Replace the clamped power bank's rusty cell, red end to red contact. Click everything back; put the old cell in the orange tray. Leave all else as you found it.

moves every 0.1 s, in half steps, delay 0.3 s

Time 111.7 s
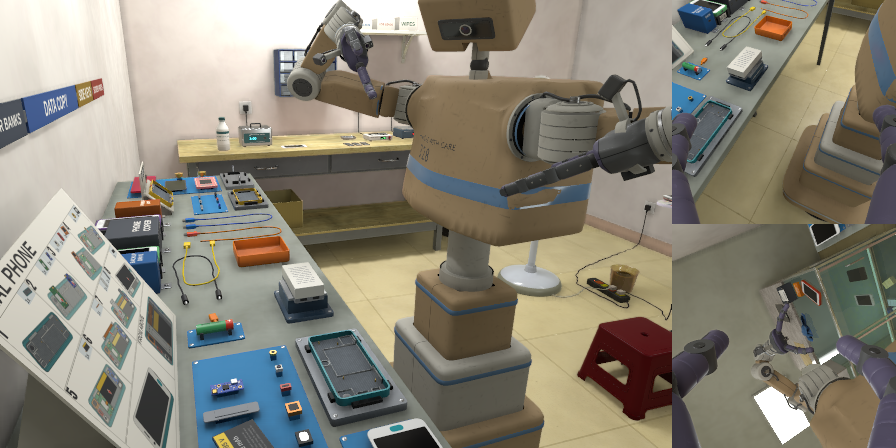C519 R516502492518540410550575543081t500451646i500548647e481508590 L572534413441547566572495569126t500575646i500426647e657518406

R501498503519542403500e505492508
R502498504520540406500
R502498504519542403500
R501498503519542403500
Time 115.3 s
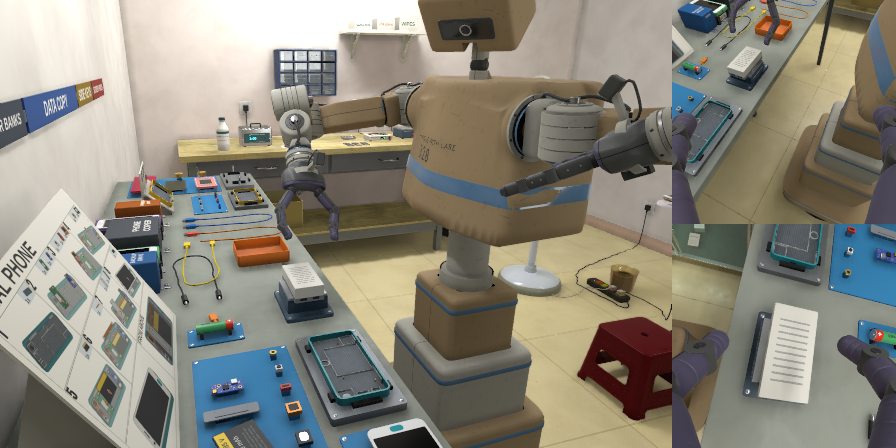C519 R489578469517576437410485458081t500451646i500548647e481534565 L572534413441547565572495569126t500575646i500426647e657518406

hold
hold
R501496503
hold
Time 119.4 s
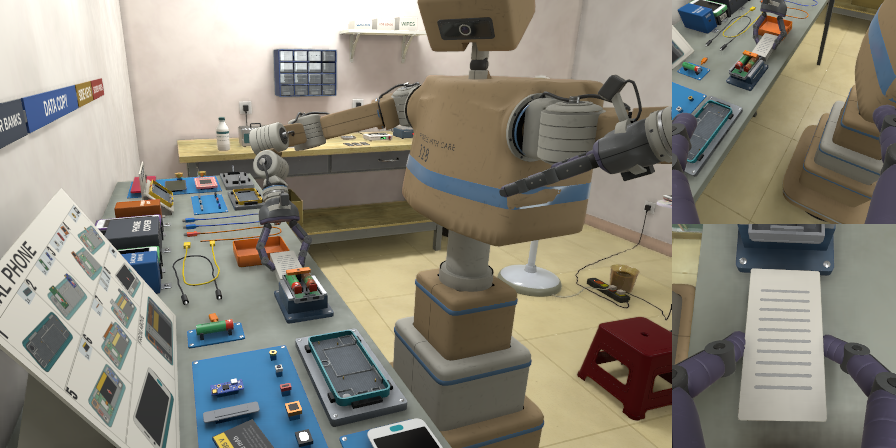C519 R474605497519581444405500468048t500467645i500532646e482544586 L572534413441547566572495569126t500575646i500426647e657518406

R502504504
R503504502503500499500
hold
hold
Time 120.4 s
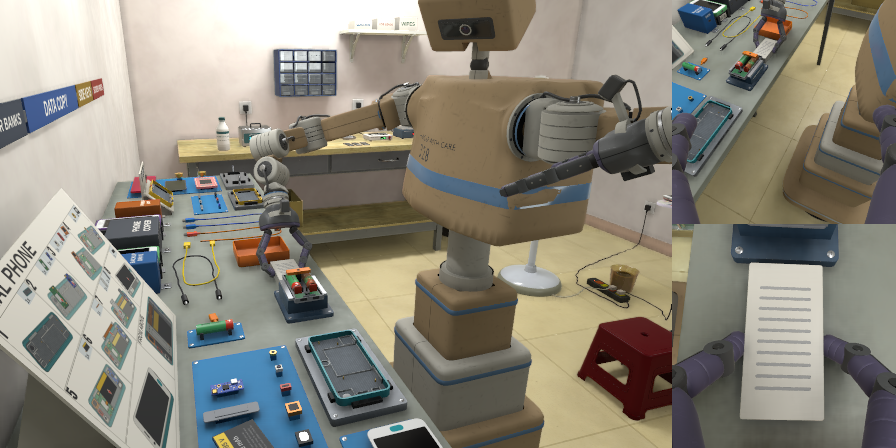C519 R474607497518581444405500468051t500466645i500534646e482545586 L572534413441547566572495569126t500575646i500426647e657518406

R502488504t500492500i500508500
R501476503t500498500i500503500
R502454501t500501501
R504434498
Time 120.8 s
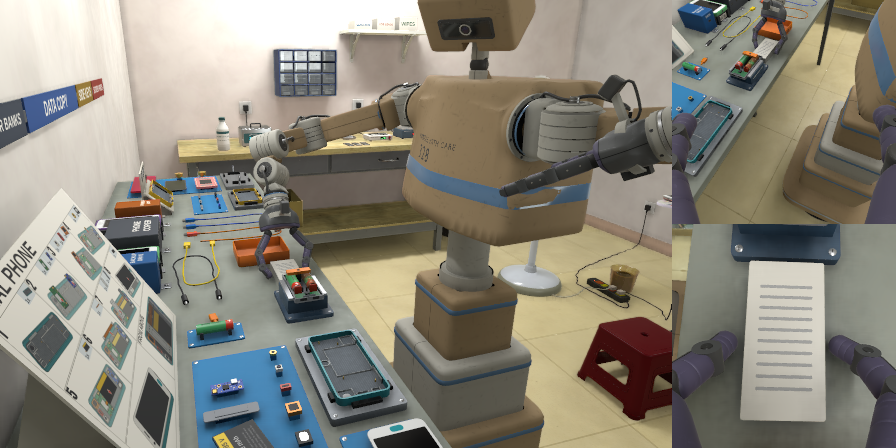C519 R474607497519581444405500468071t500455645i500543646e482545585 L572534413441547566572495569126t500575646i500426647e657518406

R509426482
R516432460
R525452435
R529478421502500501500
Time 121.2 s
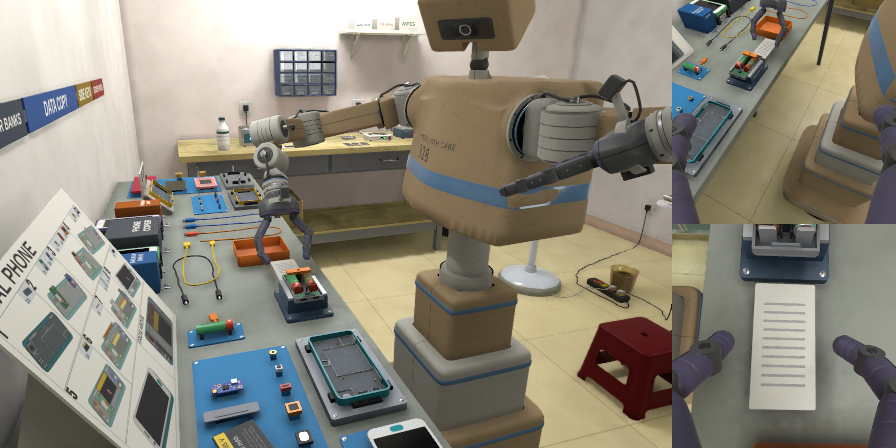C519 R474597496518581444405500468073t500455646i500544646e481541586 L572534413441547566572495569126t500575646i500426647e657518406

R532490421
R526492433502500501500
R518494452
R512496474
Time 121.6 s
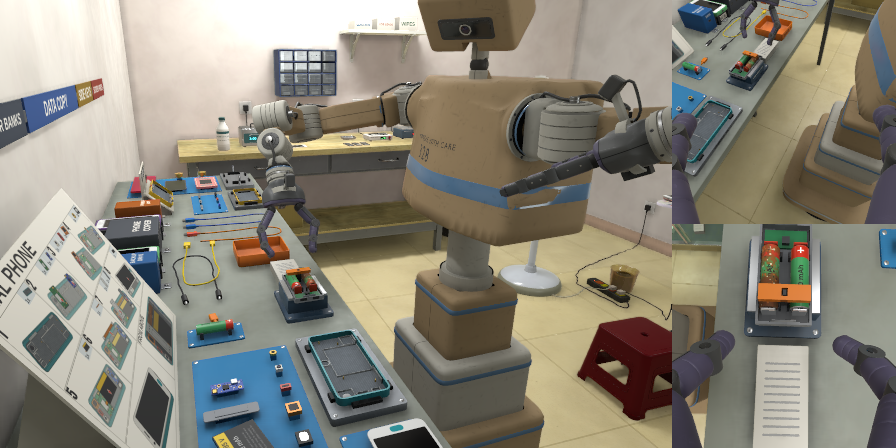C519 R479589482518582445405500468073t500455646i500544646e480536574 L572535413441547565572495569126t500575646i500426647e657518406

R506496490
hold
hold
hold
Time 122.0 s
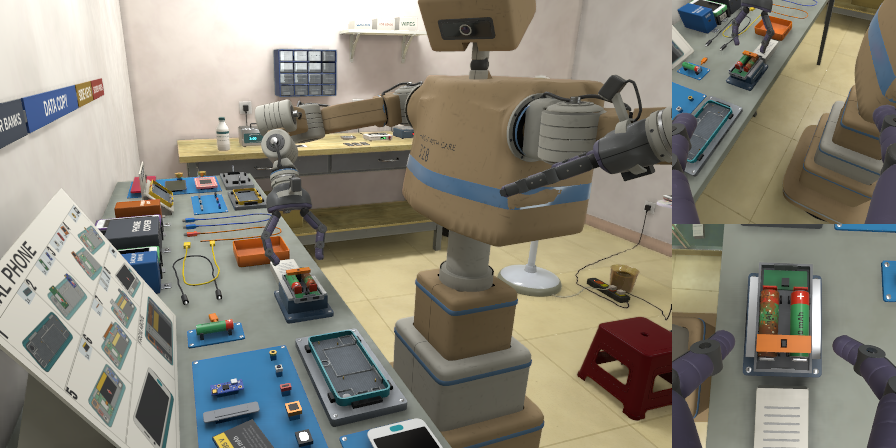C519 R483589473518582446405500468073t500455646i500544646e482534563 L572534413441547566572495569126t500575646i500426647e657518406

hold
hold
R502496504
R502494504
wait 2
R502498504
Rt500505500i500495500 Lt500495500i500506500
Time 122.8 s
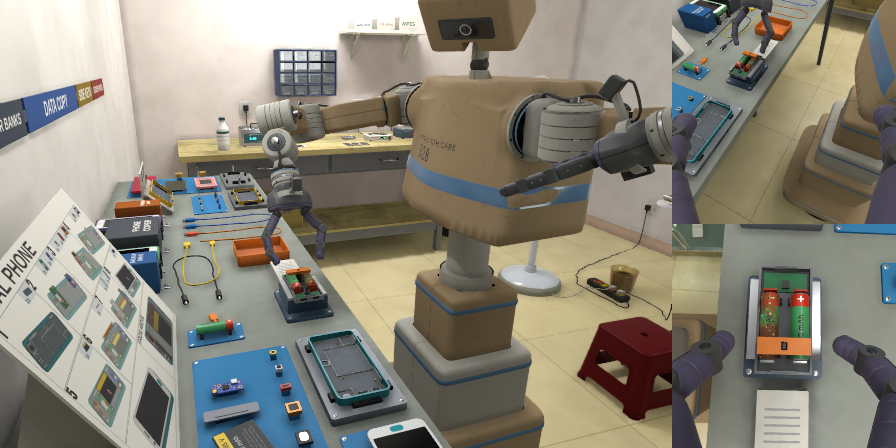C519 R483588472518582446405500468073t500455646i500544646e482534562 L572534413441547566572495569126t500575646i500426647e658518406

R501504503 Lt500488500i500512500
R501512503 Lt500488500i500512500
R502520501500498500500t500510499i500485499 Lt500496501i500507502
R502522501t500501500i500498500 Lt500482503i500529503
R501520503i500501500 Lt500501500i500501500
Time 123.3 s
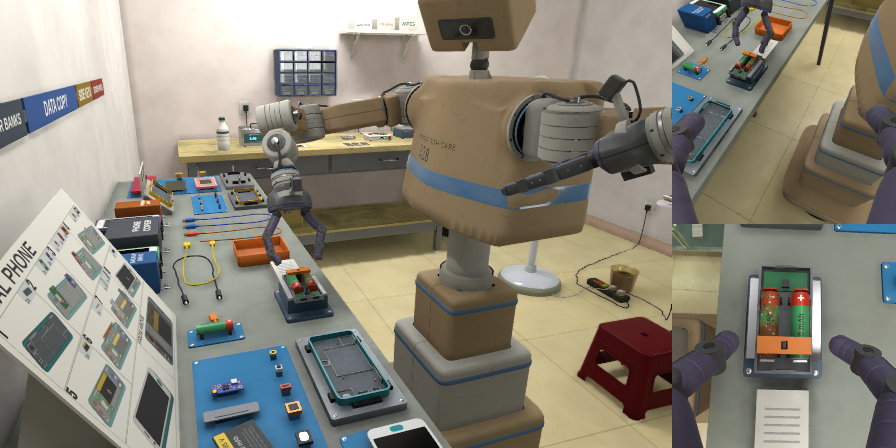C519 R483589473518582446405500468065t500459646i500541646e482535563 L572534413441547566572495569115t500567646i500434647e657518406

R501516503 Lt500501498i500497498
R501508503 Lt500501499i500500499
Lt500502499i500493498
hold
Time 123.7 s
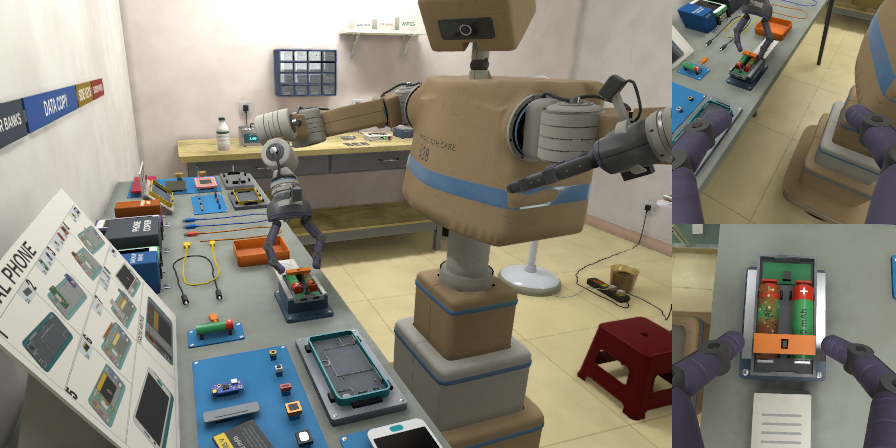C519 R483594472519582446405500467058t500462646i500537646e482537562 L572534413441547566572495569091t500557648i500449649e657518406

Lt500503499
hold
hold
L502496504
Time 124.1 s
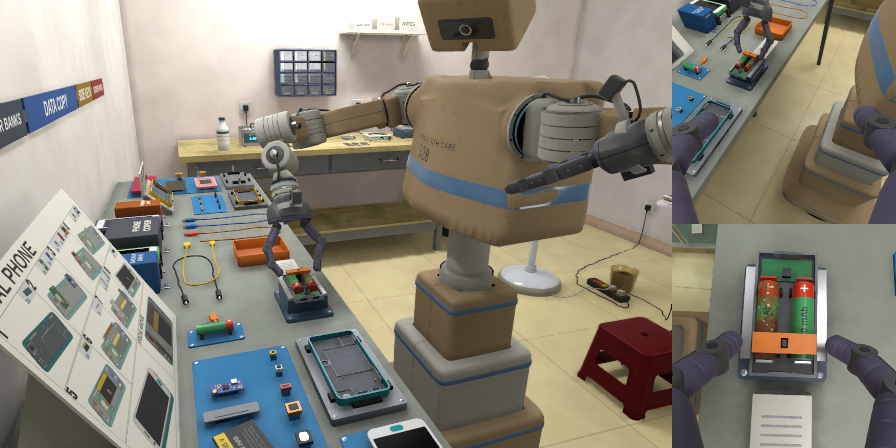C519 R483595472519582446405500467061t500461646i500539646e482538562 L572534413441547566572495569103t500561647i500441647e658518406

L503494507
hold
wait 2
R502500501t500505500i500495501 Lt500488500i500510500
Lt500486500i500512500
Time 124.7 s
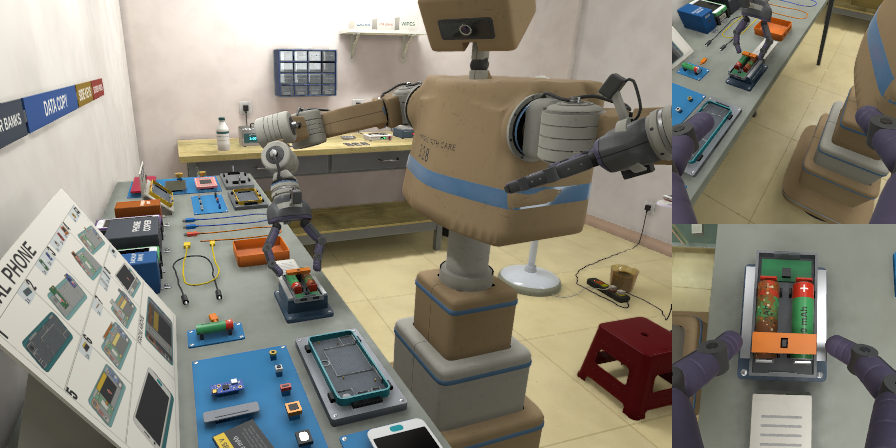C519 R483595472519582446405500467061t500461646i500539646e482538562 L572534414441547566572495569105t500561646i500439647e658518407

R502500501t500505500i500495500 Li500511500
Rt500505500i500495500 Li500504500
Rt500505500i500495500 Lt500498500i500505500
Rt500505500i500495500 Lt500502500i500501500
Rt500502500i500495500 Lt500496501i500519499
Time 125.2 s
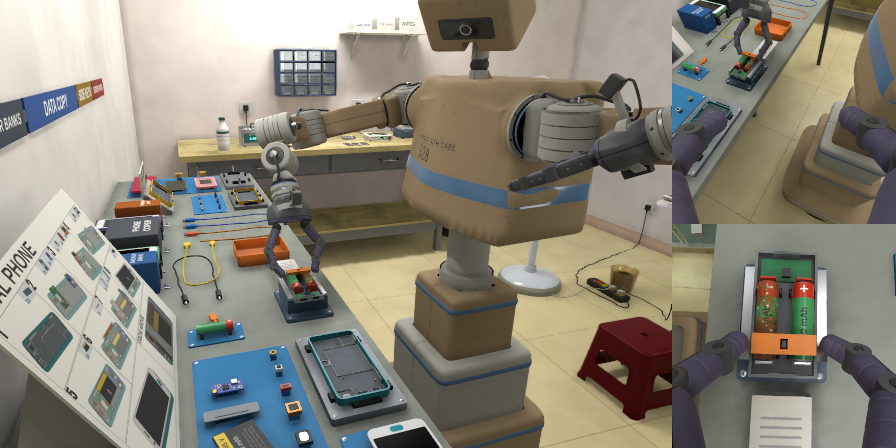C519 R483595472519582446405500467052t500466646i500534647e483538562 L572534413441547566572495569081t500548646i500450647e658518407

Rt500508498i500489497 Lt500499500i500502500
Rt500525491i500465486 Lt500487499i500520498
Rt500539481i500448470 Lt500500499i500494500
Rt500543477i500444463 Lt500499498i500501492
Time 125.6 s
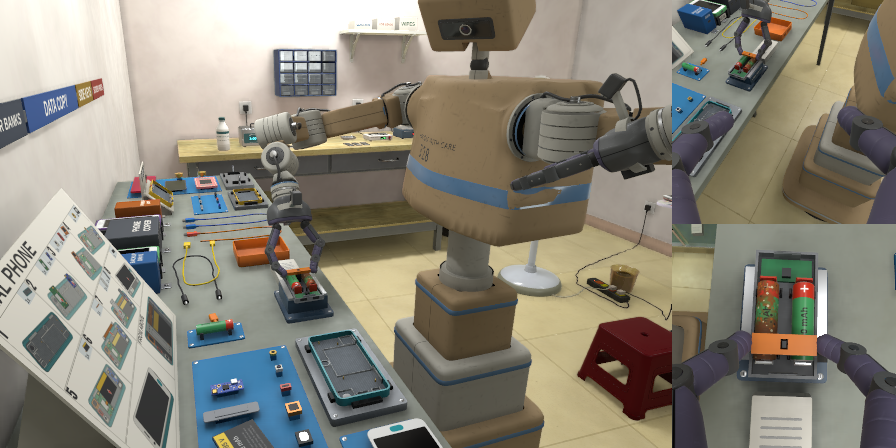C519 R483595472519582446405500467045t500469647i500531647e483538562 L572534414441547566572495569071t500547647i500459647e658518407

R500488504 Lt500497493i500502485
R500480504i500444463 Lt500491487i500506486
R500468504t500541478 Lt500491487i500502493
R501460506 Lt500498495i500500497
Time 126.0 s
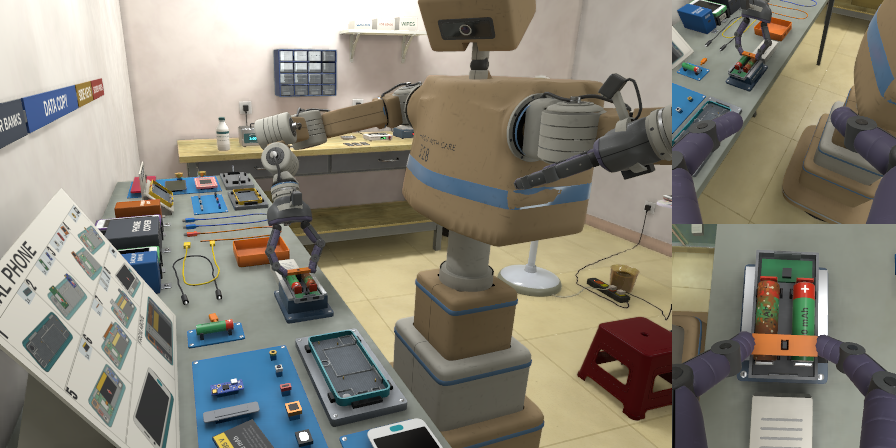C519 R483595472519582446405500467040t500472645i500529646e483538562 L572534413441547566572495569062t500542644i500464640e658518407

R502468504 Li500500499
R502472501 Lt500501501
R502484501 Lt500498497
R502494504 Lt500496500i500506498
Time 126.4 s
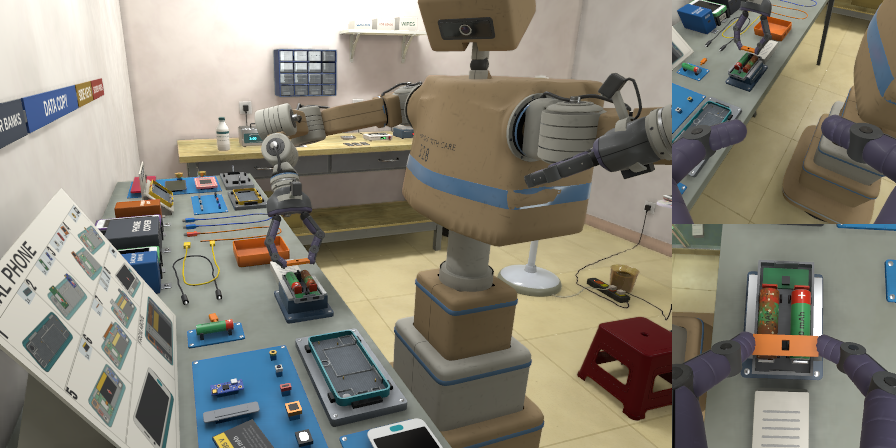C519 R483589472519582446405500468040t500472645i500529646e482535562 L572534414441547565572495569051t500535634i500467632e658518407

Lt500499500i500500499
Lt500500498i500499500
B500499500
Lt500500498 B503491500
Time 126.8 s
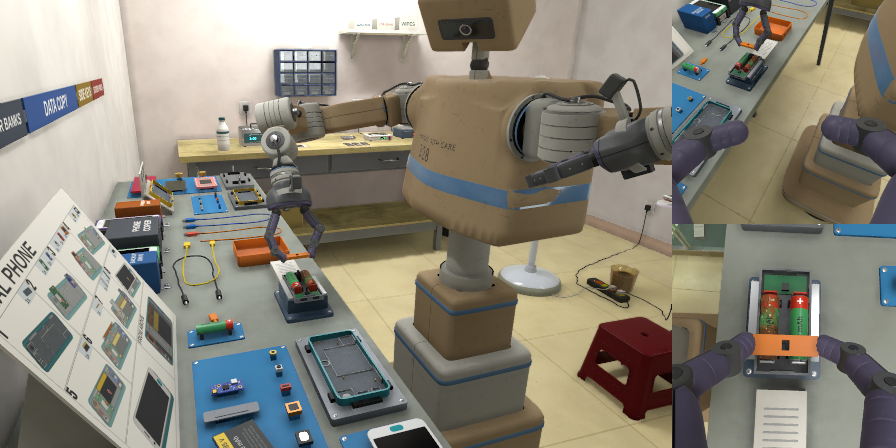C519 R483587472519582446405500467040t500472645i500529646e482534562 L572534413441547566572495569046t500533633i500470631e658518407

B507478500
B512463500
B515453500
B516448500
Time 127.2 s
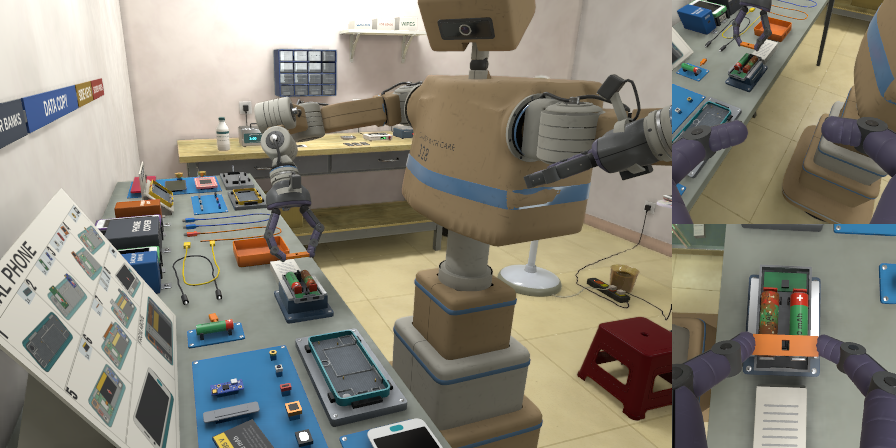C519 R482587474519582446405500467040t500472645i500529646e481534563 L571534415440546566572495569049t500533631i500468631e657518408

B515451500
B513460500
B509474500
R505496496
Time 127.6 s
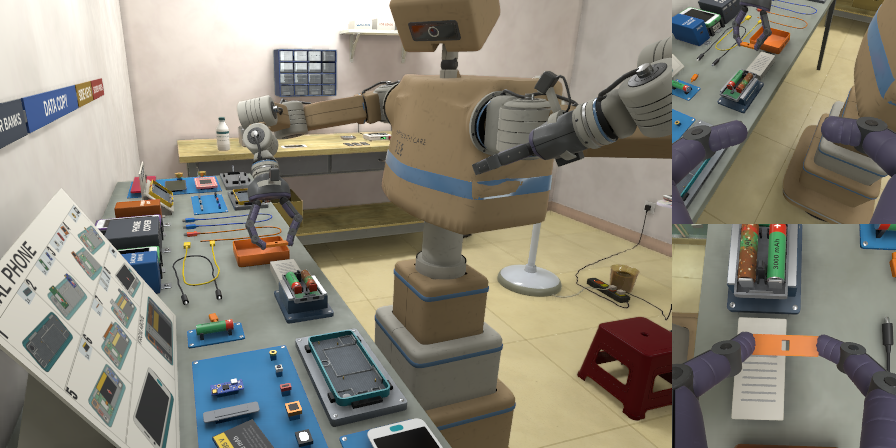C519 R467588494519582446405500467040t500472645i500529646e467534583 L556534435441547565572495569049t500533631i500467631e643518427

hold
hold
hold
hold
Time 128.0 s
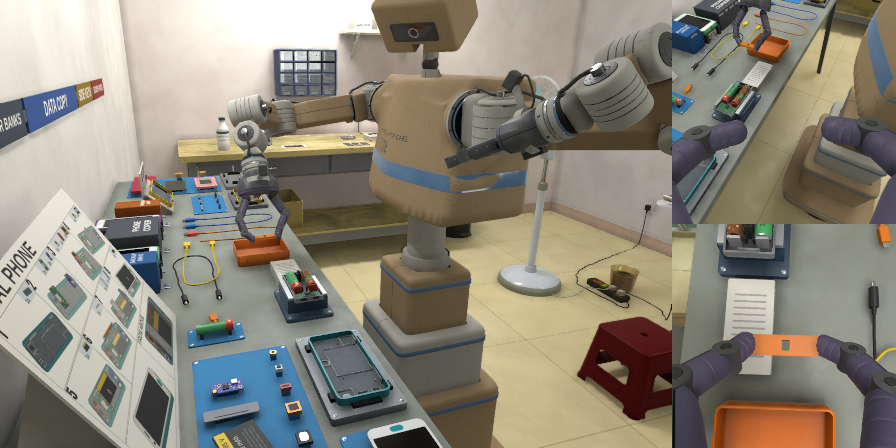C519 R463587499519582446405500467040t500472645i500529646e462534588 L552534440441547565572495569049t500533631i500467631e638518433

hold
hold
hold
R498496515 L494504506497504501500t500492499i500508499
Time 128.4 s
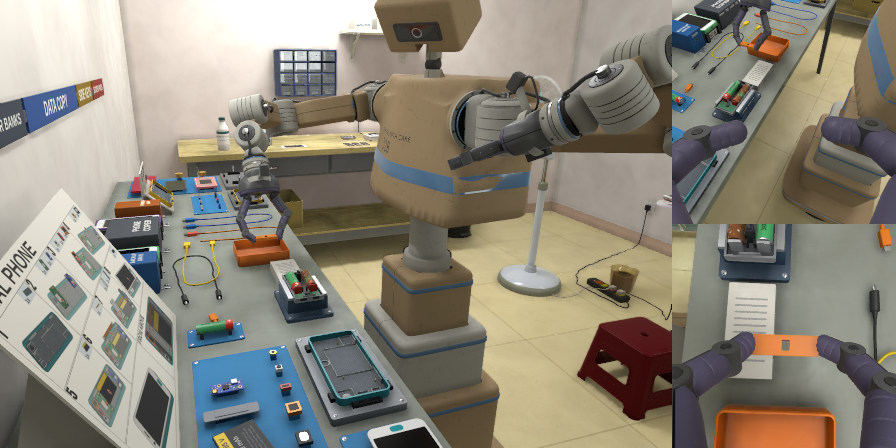C519 R463587498519582446405500467040t500472645i500529646e462534588 L552534440441547565572495569049t500533631i500467631e638518432

R490496531498500499500 L483512513496508500500t500488499i500512499
R477496554497500498500 L465526521491514499500
R471494576496500500500 L451540525487520501500t500492500i500508500
R464494593496500500500e491498589 L436552530483526501500t500495497i500508496
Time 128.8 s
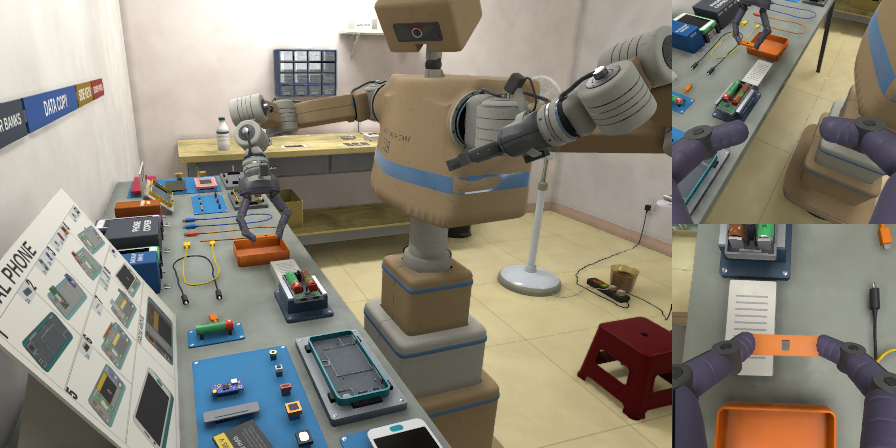C519 R463587500519582446405500467040t500472645i500529646e462534589 L552535440442547566573496568042t500530631i500470631e638518432

R461494598495500497500e495486594 L426560534480528502500t500499500i500504500
R459492602495500497500 L423564536480528502500i500503500
R460492605495500497500 L421566538480526502500t500499501i500501502
R460494605494500498500 L423566539480520502500t500499500
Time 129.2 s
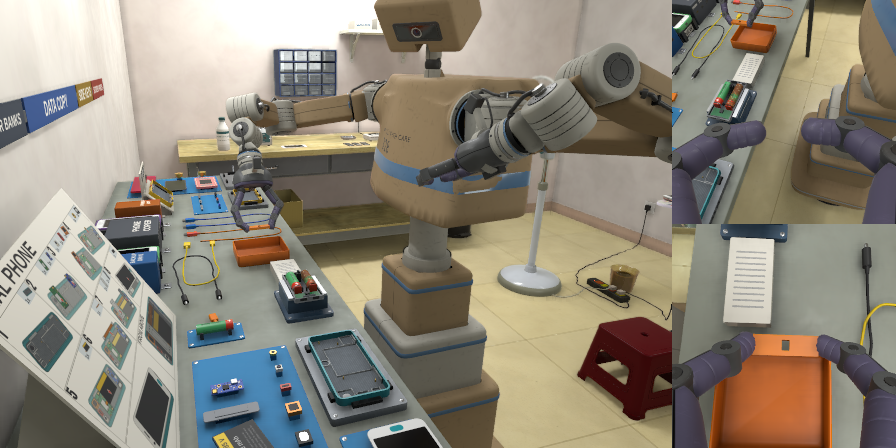C519 R455586518519580443405500468040t500472645i500529646e460534608 L538547446455555570585503553020t500519629i500482629e625519418

R461494603 L424564537480516502500t500490495i500515492
R461492603497498498500e517474563 L424564537481512500500t500498500i500501500
R461492598495498497500e516472553 L425564535481506500500t500494498i500509496
R464494593495500497500e515478543 L425564535480500502500t500503503i500493504
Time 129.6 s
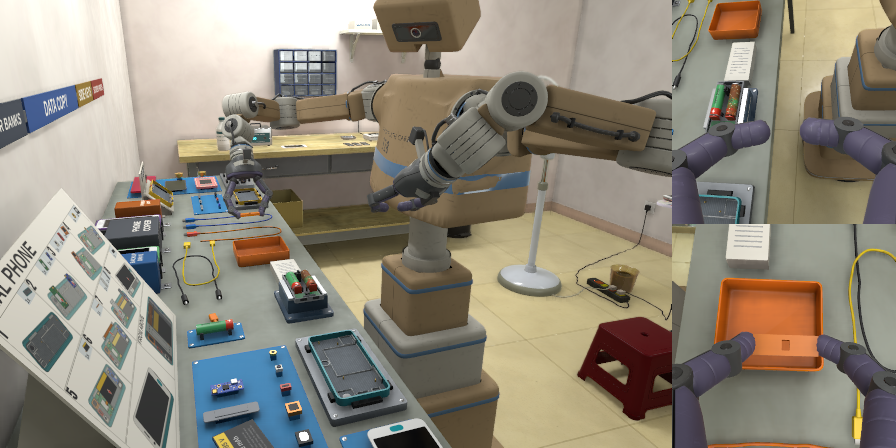C519 R446585540520577440405500468040t500472645i500529646e463534627 L522561454466564569593509537015t500517629i500485629e603521405

R469494587e513474532 L424566537480496502500
R475494565498500499500e508476517 L424566537481494500500
R484496540 L425566535483492501500
R495498518500500500500 L433562531485494502500
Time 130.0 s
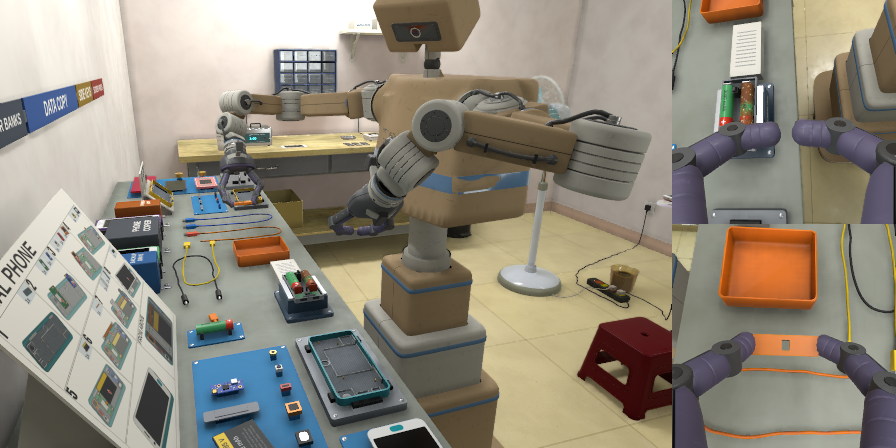C519 R438584560522575437405500468040t500472645i500529646e466528637 L505576461469573561594513532011t500515629i500487629e580527401

L442558527485498502500
Rt500540480 L460540518487500501500
L477524509493500500500
L490512505
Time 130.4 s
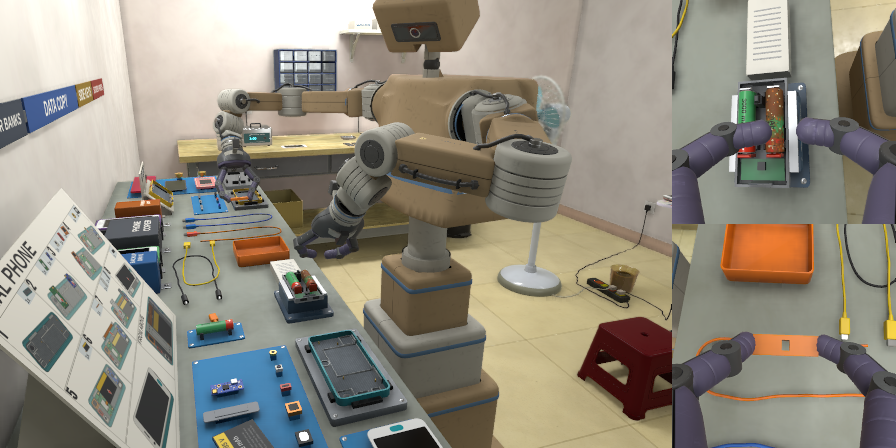C519 R435584565522574437405500468040t500472645i500529646e467526639 L492588467467578553593517533016t500516630i500484630e565532403

L499502502499500502500
hold
hold
hold
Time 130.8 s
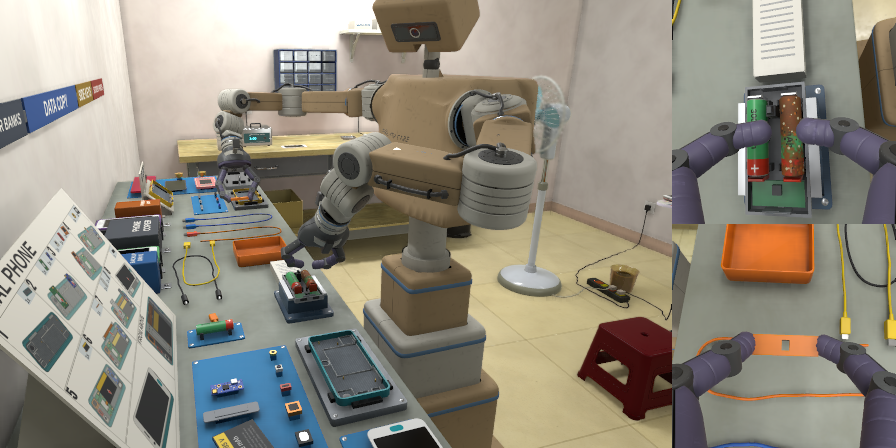C519 R436584565522574437405500468040t500472645i500529646e467526639 L487594469467580550593518532016t500516630i500484630e556536406

hold
R504498498 L501498498
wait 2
L503498499
hold
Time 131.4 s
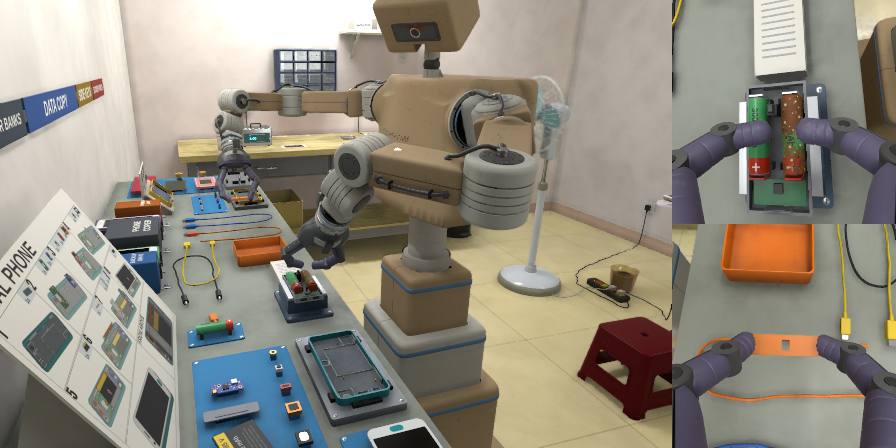C519 R436584565522574437405500468040t500472645i500529646e467526639 L487594469467580550593519532016t500516630i500484630e556536405

hold
L504506500
L504514500
L506522499
L503524499
L503522499
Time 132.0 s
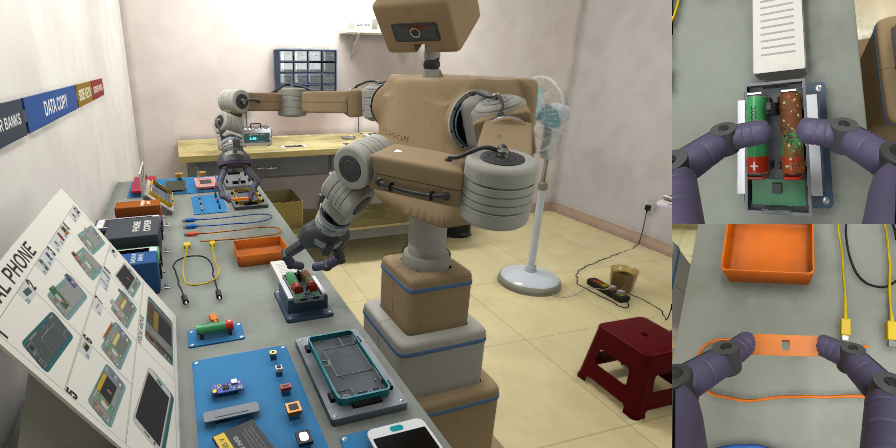C519 R436584565522574437405500468040t500472645i500529646e467526639 L488595469467580550593519532016t500516630i500484630e557536405

L502514501
L503506499
L503504499
Lt500501501
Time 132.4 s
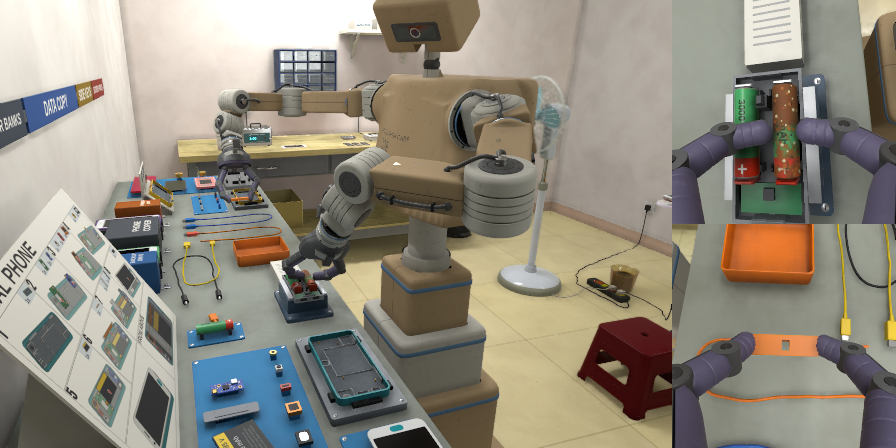C519 R436584565522574437405500468040t500472645i500529646e467526639 L488600469467580550593519532015t500516630i500484630e557538406

hold
Lt500495501i500504501
Lt500496501
Lt500496501
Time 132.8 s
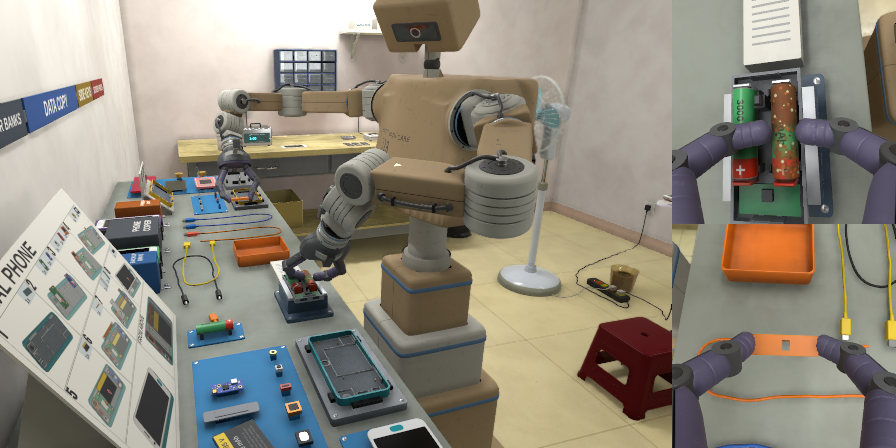C519 R436584565522574437405500468040t500472645i500529646e467526639 L488600469467580550593519532015t500516629i500484630e557539406

Lt500498499i500506497
Lt500490493i500518488
Lt500483487i500528478
Lt500480485i500530475
Li500531475
hold
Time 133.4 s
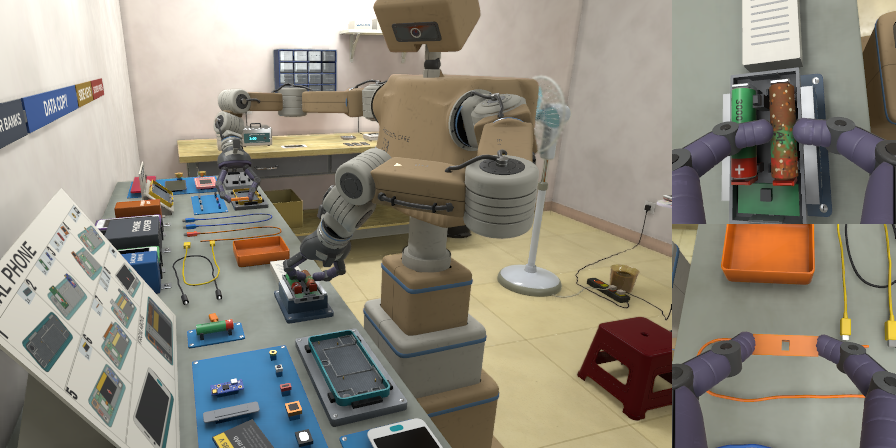C519 R436584565522574437405500468040t500472645i500529646e467526639 L488600469467580550593519532012t500514629i500485631e557539406

hold
L500498500
L500494500
L500488500
L500482500500500500500
L500478500
L504482500
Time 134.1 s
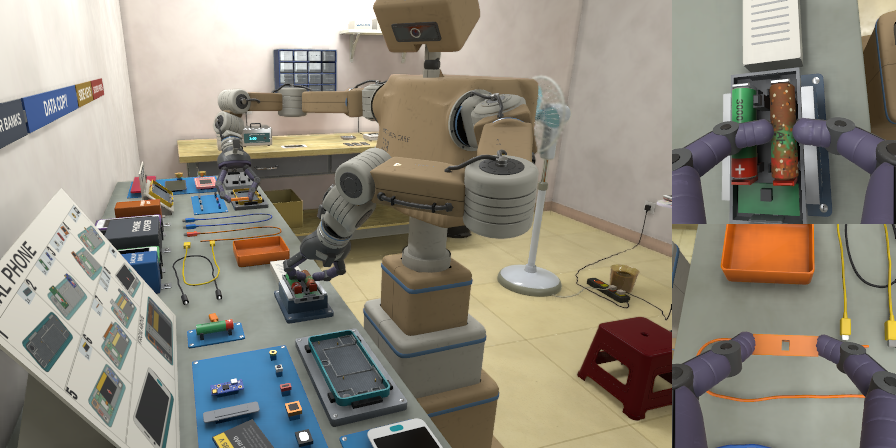C519 R436584565522574437405500468040t500472645i500529646e467527639 L488600469467580549593519532012t500514630i500485631e557539406

Lt500482487i500527478
Lt500485490i500523483
Lt500489493i500518488
Lt500490493i500516489
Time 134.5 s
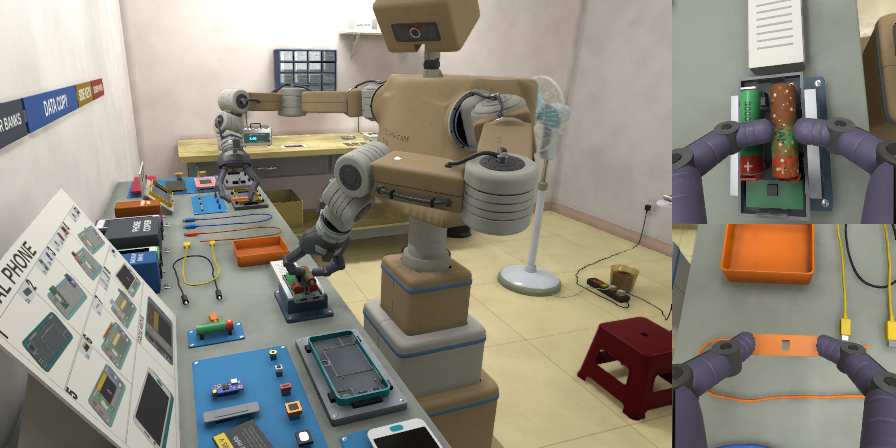C519 R436584565522574437405500468040t500472645i500529646e467526639 L488597468467581549593519532012t500514630i500486632e557537405

L502494501t500490494i500515490
L502486501t500491494i500513491
L501476503t500492495i500512492
L494464517499500497500i500511493e472480506
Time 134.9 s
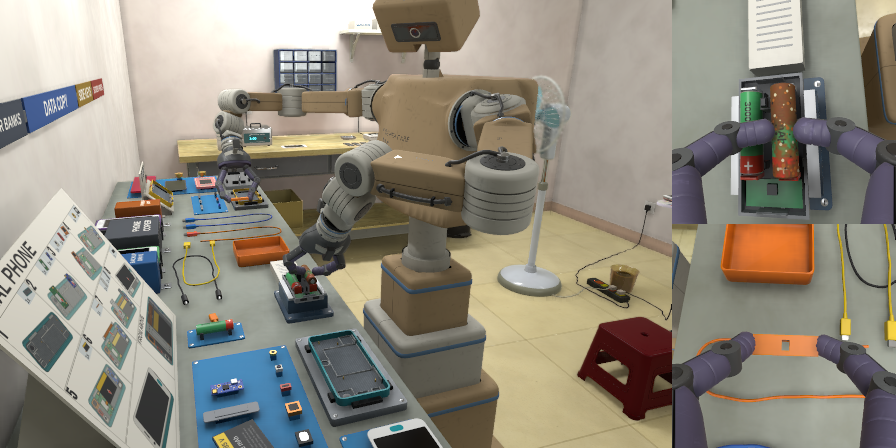C519 R436584565522574437405500468040t500472645i500529646e467526639 L488597468467581549593519532012t500514630i500486632e557537405

L481458538500500496500t500493496e454480513
L466472561502500494500i500510494e427492529
L455490578502500494500t500494496e414502542
L452496586502500494500e409504554
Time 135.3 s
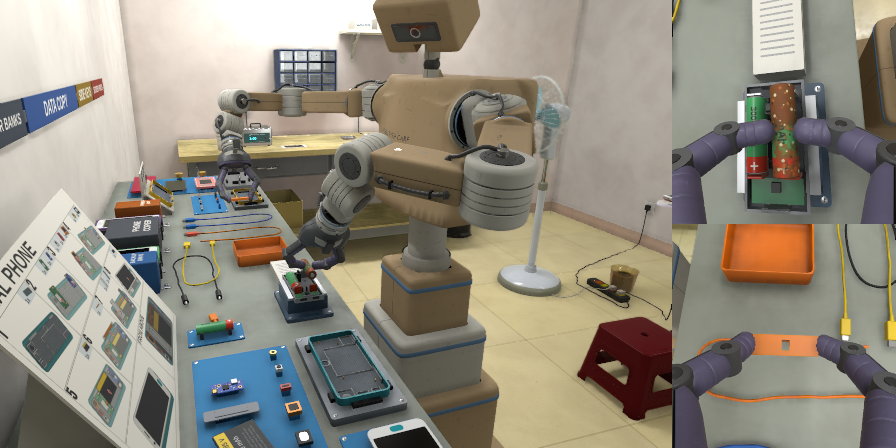C519 R436584565522574437405500468040t500472645i500529646e467526639 L487592470468581549593518532012t500515630i500486631e555535406

L450496589504500493500t500493496e412502560
L451496588504500493500t500492495i500512492
L454496584503500495500t500491494i500514491
L454496587503500495500t500490493i500516490
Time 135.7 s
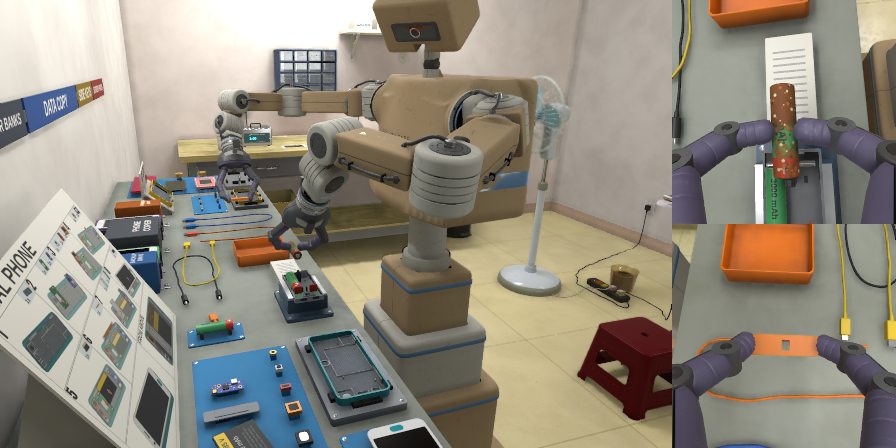C519 R436584565522574437405500468040t500472645i500529646e467526639 L478589485472582550594513532012t500515630i500486631e538534414

L451498588502500494500t500488493i500517489
L452502586502500494500t500487492i500519488
L454508584503500495500
L459522571503500495500
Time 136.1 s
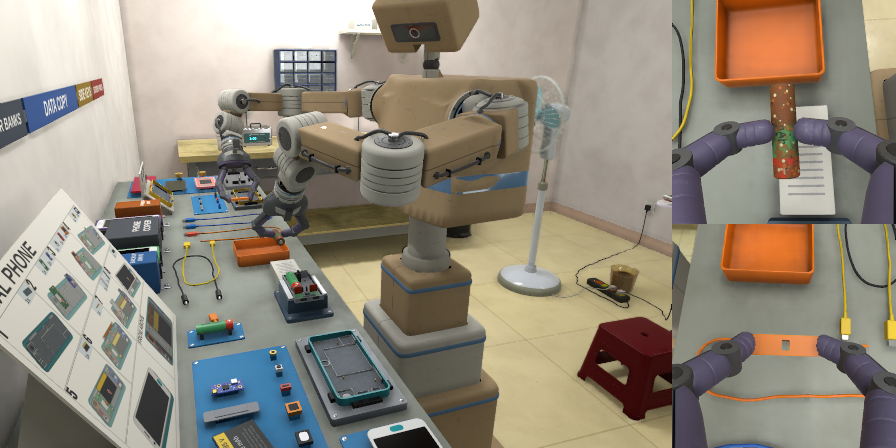C519 R436584565522574437405500468040t500472645i500529646e467527639 L468589504476582553595507532012t500515630i500486631e522534429

L470532554502500497500
L481532533
Ri500443462 L492524516
Lt500489493i500517490
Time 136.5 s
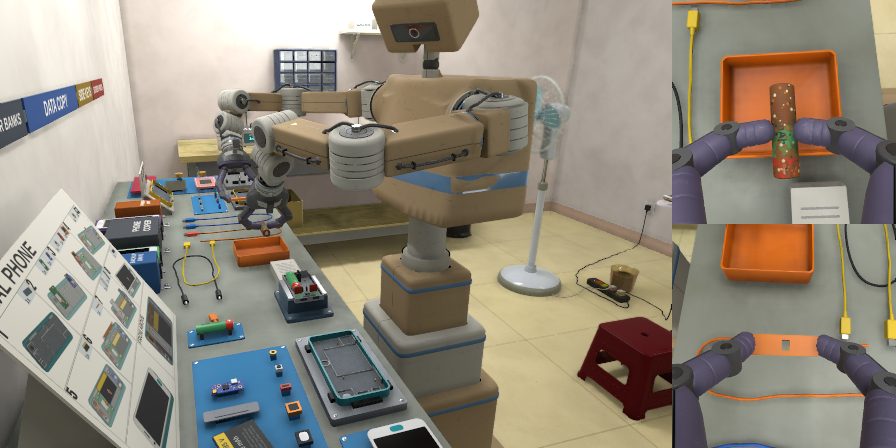C519 R436584565522574437405500468040t500472645i500529646e467527639 L457593523482582554595501531012t500514630i500486631e510534451

L503502499t500493495i500511493
Lt500494496i500509495
hold
hold
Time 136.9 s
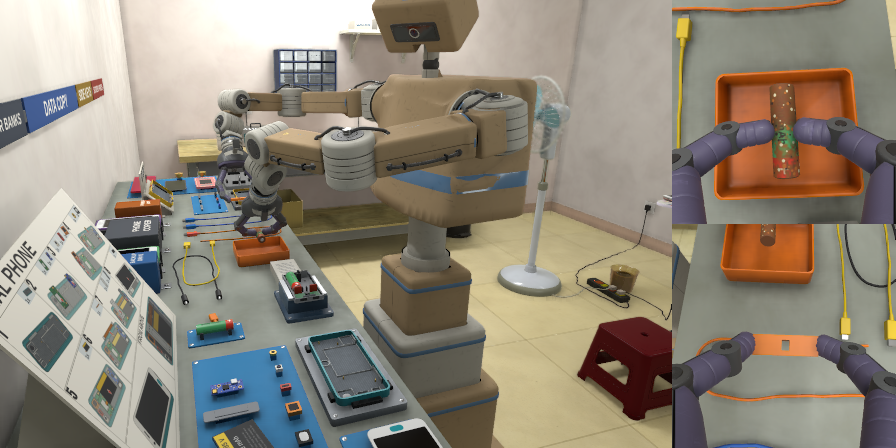C519 R436584565522574437405500468040t500472645i500529646e467527639 L454597527482582555595501531012t500515630i500486631e509536454

hold
L504496498
L505496496501500498500
hold
hold
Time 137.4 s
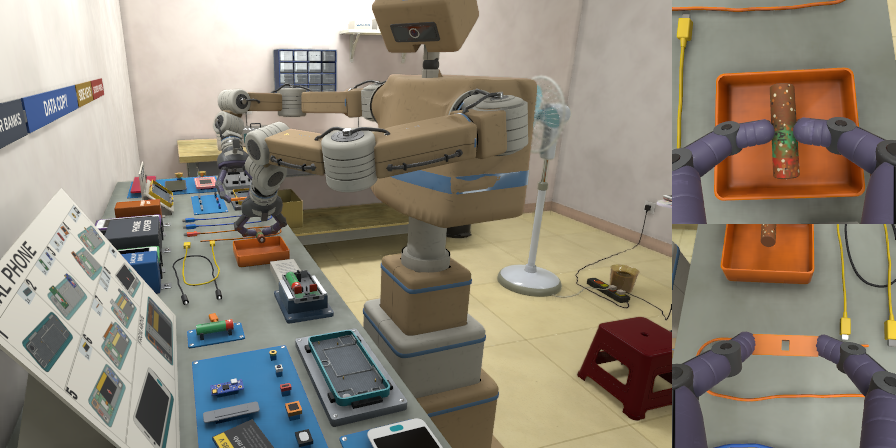C519 R436584565522574437405500468040t500472645i500529646e467527639 L454598527481582555595501531012t500515630i500486631e509536454

hold
L504510500
L506524502
L504538500e503516507
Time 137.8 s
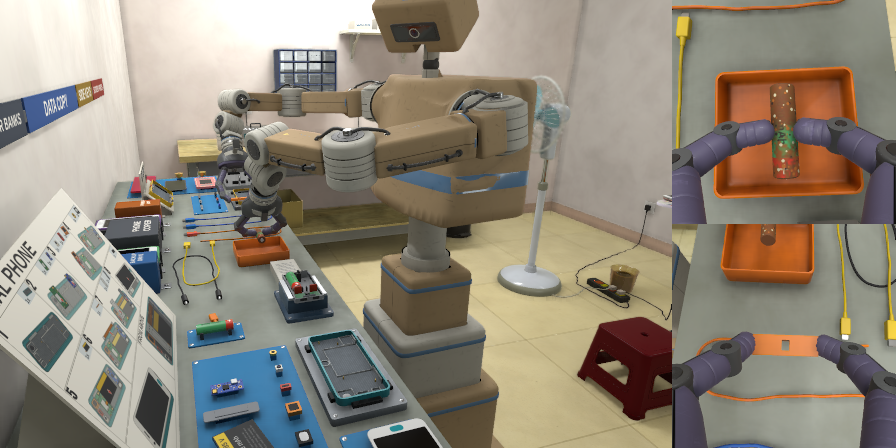C519 R436584565522574437405500468040t500472645i500529646e467527639 L455597526482582555595500531012t500515630i500486631e509536454

L503544499
L506538499
L506526499
L503510499
